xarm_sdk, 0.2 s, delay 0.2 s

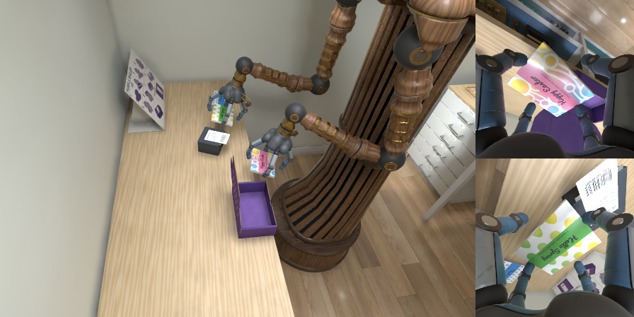R 578 -249 125, 31 0 -95, 93 -21 30, 135, tips 0 -77 179, 79 -1 179, 0 78 179, -79 -1 179. L 439 111 125, 31 0 -95, -92 26 -30, 135, tips 0 78 179, 79 0 179, 0 -77 179, -79 0 179. Base. Camera 750 976 1107, -14 -67 -73, -99 16 5
right.set_servo_cartesian([577.8, -248.9, 124.7, 162.3, -3.5, 78.7])
right.set_gripper_position(589)
right.move_thumb(0.0, -77.4, 178.8)
right.move_index(79.3, -0.8, 178.7)
right.move_middle(0.2, 77.7, 178.6)
right.move_ring(-79.3, -1.0, 178.6)
left.set_servo_cartesian([438.5, 110.6, 124.7, -162.8, 4.4, -104.2])
left.set_gripper_position(588)
left.move_thumb(0.0, 77.7, 178.9)
left.move_index(79.3, 0.5, 178.6)
left.move_middle(-0.2, -77.0, 178.5)
left.move_ring(-79.2, -0.5, 178.6)
base.move(0.0, 0.0, 0.0)

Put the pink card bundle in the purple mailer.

right.set_servo_cartesian([577.5, -249.2, 125.1, 162.2, -3.5, 78.7])
right.set_gripper_position(588)
right.move_index(33.3, -0.7, 170.7)
right.move_middle(0.2, 77.3, 178.6)
right.move_ring(-33.3, -0.9, 170.6)
left.set_servo_cartesian([438.4, 110.4, 125.1, -162.7, 4.5, -104.2])
left.set_gripper_position(587)
left.move_thumb(0.0, 77.9, 178.7)
left.move_index(33.3, 0.2, 170.6)
left.move_middle(-0.2, -76.7, 178.5)
left.move_ring(-33.2, 0.1, 170.6)
base.move(-2.8, 10.2, 0.0)
